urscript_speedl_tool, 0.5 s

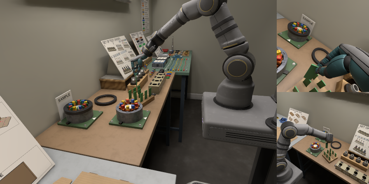R -26 264 909, -9 96 -27, -96 -2 27, 0, tips 13 34 104, 15 44 106, 6 37 53. Base. Camera 1274, -2 38 92, 100 5 0

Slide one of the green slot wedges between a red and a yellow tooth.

speedl(in_tool([0.178, 0.067, 0.061, 0.31, 0.02, -1.01]), a=5)
rq_move(255)
set_thumb([0.002, 0.002, 0.000])
set_index([0.000, 0.000, 0.000])
set_middle([0.000, 0.002, -0.002])
set_base([0.000, 0.000, 0.000])
